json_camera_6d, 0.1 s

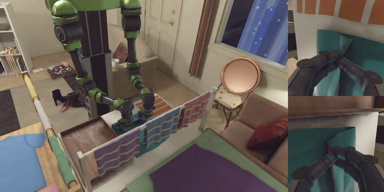R -161 216 1304, -38 37 85, -46 -87 17, 0, tips 0 -5 145, 12 5 147, -12 3 146. L -24 159 1392, -38 37 85, 47 87 -17, 0, tips 0 8 145, 12 -3 147, -12 -3 147. Base. Camera 1004, 5 -80 -59
{"right": {"position": [-0.161, 0.216, 1.304], "rotation": [-0.798, 0.327, -0.506, -0.464, -0.869, 0.171], "gripper": 0.000, "thumb": [0.000, -0.005, 0.145], "index": [0.012, 0.005, 0.147], "middle": [-0.012, 0.003, 0.146]}, "left": {"position": [-0.024, 0.159, 1.392], "rotation": [0.799, -0.329, 0.504, 0.466, 0.867, -0.173], "gripper": 0.000, "thumb": [0.000, 0.008, 0.145], "index": [0.012, -0.003, 0.147], "middle": [-0.012, -0.003, 0.147]}, "base": [0.000, 0.000, 0.000]}

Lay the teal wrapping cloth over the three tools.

{"right": {"position": [-0.157, 0.225, 1.304], "rotation": [-0.799, 0.329, -0.504, -0.464, -0.870, 0.168], "gripper": 0.000, "thumb": [0.000, 0.016, 0.133], "index": [0.012, -0.012, 0.138], "middle": [-0.012, -0.012, 0.139]}, "left": {"position": [-0.020, 0.169, 1.392], "rotation": [0.798, -0.332, 0.502, 0.469, 0.866, -0.173], "gripper": 0.001, "thumb": [0.000, -0.014, 0.133], "index": [0.012, 0.016, 0.138], "middle": [-0.012, 0.014, 0.138]}, "base": [0.000, 0.000, 0.000]}
